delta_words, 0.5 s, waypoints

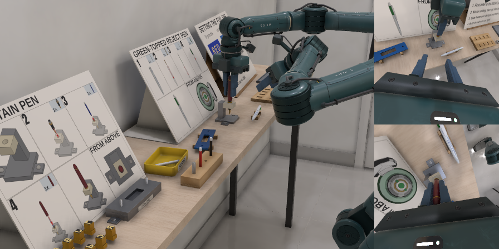R 137 482 1640, 0 100 0, 78 0 -63, 15. L 236 425 1514, -47 64 61, 79 -1 62, 45. Camera 579, 0 34 94, 100 0 0

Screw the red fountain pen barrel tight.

R down 1 cw 70 close 1 L right 0
